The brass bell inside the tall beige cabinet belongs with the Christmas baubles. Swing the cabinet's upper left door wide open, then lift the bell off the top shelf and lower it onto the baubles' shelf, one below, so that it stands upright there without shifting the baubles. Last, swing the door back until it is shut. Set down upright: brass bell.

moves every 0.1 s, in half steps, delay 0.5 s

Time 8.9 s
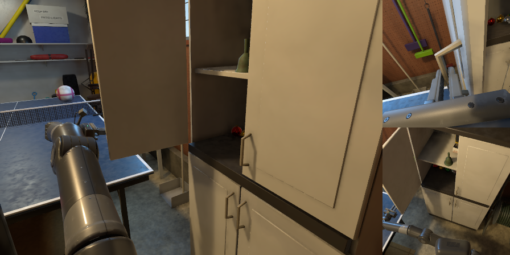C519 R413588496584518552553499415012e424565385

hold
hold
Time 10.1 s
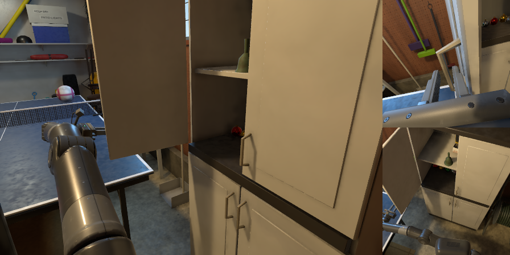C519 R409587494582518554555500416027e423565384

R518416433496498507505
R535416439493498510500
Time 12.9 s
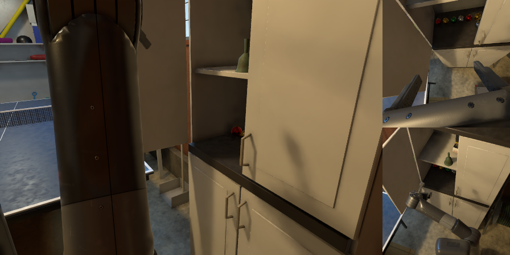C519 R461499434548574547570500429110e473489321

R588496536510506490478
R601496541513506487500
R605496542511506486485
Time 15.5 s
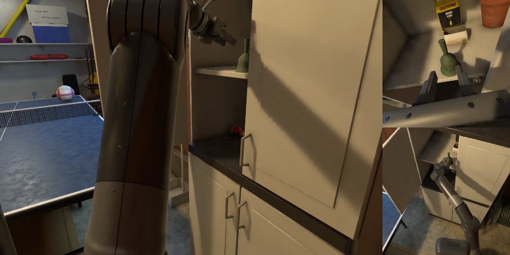C519 R539498467573543553559500419040e489496339

R534500525
R528500520
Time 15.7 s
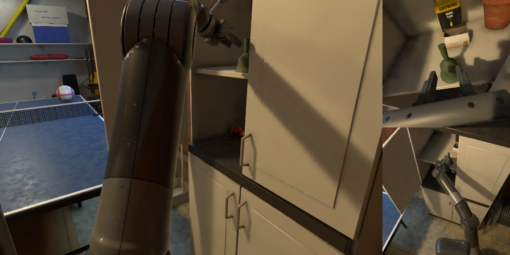C519 R544499470573543553559500419037e491498342

R517498511
hold
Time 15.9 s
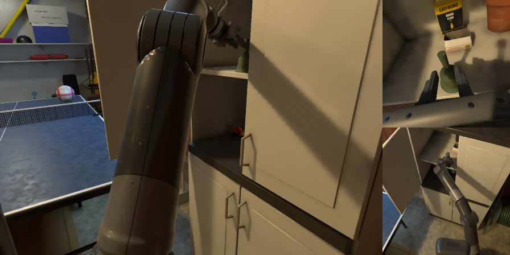C519 R550500475573543553559500419034e494501347

hold
R500500500500500500466
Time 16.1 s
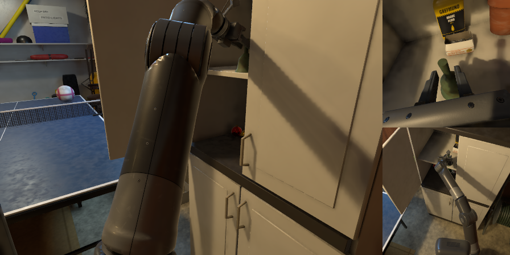C519 R555500478573543553559500419034e497506353

hold
hold
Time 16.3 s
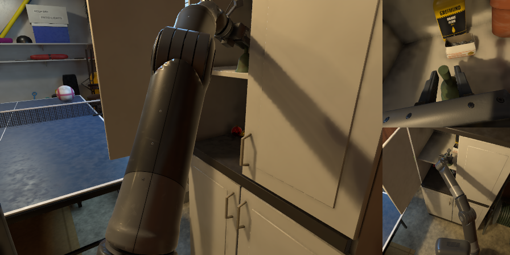C519 R557501480573543553559500419034e498507354

hold
hold
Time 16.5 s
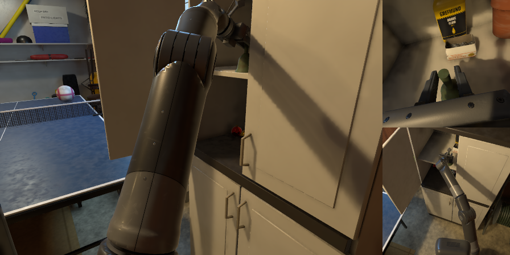C519 R558500481573542553559500419034e498507355

hold
hold
hold
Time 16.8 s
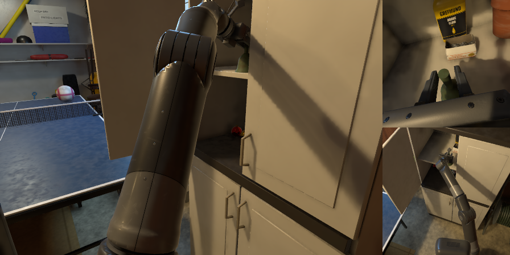C519 R558500481573542553559500419030e498507355

R489480492
R473464482
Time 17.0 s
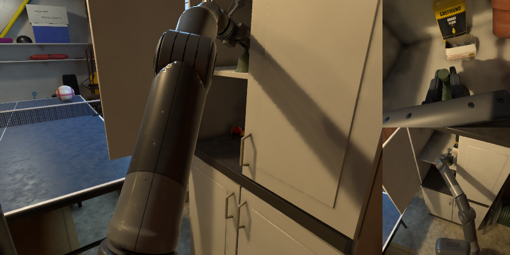C519 R558500481573542553559500419017e498507355

R443462466
R419480454
R404494444
R408512445
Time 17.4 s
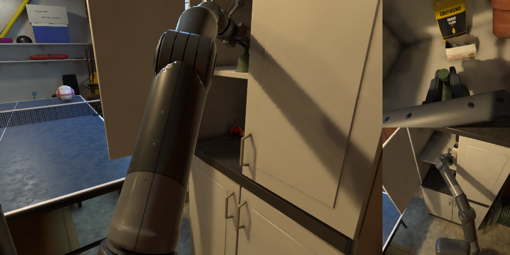C519 R558500480573542553559500419016e498507355

R422546459
R445578473
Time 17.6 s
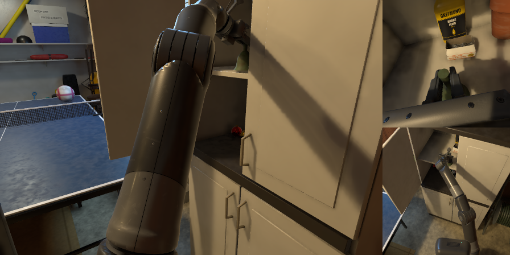C519 R555496478573542553559500419016e496505352

R472602492
R487610501
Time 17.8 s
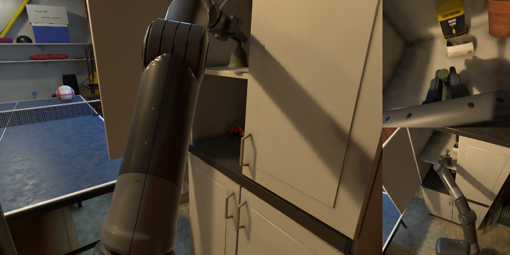C519 R548495475573542553559500419016e493502348

R497614508
R496612507
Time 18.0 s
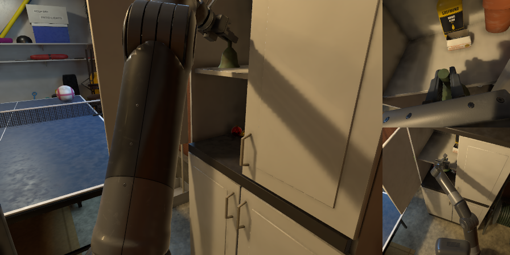C519 R536497468573542553559500419016e487495337

R497614508
R499614507e511510523
